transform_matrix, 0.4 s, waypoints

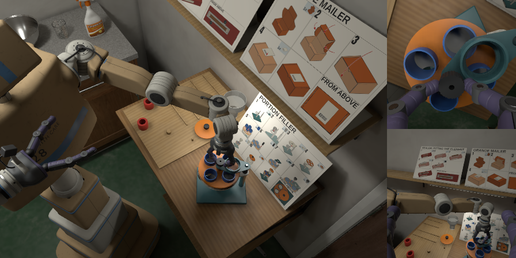R 284 -26 669, 18 98 -7, 98 -18 1, 126, tips 0 -74 146, 0 74 147. L 553 313 227, 0 0 -100, 100 -3 0, 27, tips 0 22 146, 0 -21 146. Base. Camera 734 -254 1289, -27 51 -82, 89 46 0
right matrix: 0.001 0.984 0.176 0.284 0.072 -0.176 0.982 -0.026 0.997 0.012 -0.071 0.669; gripper: 0.126; thumb: 0.000 -0.074 0.146; index: 0.000 0.074 0.147
left matrix: 0.026 1.000 0.003 0.553 1.000 -0.026 -0.002 0.313 -0.002 0.004 -1.000 0.227; gripper: 0.027; thumb: 0.000 0.022 0.146; index: 0.000 -0.021 0.146
base: 0.000 0.000 0.000

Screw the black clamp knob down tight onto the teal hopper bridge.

left matrix: -0.040 0.999 0.001 0.553 0.999 0.040 -0.001 0.314 -0.001 0.001 -1.000 0.227; gripper: 0.041; thumb: 0.000 0.029 0.146; index: 0.000 -0.029 0.147
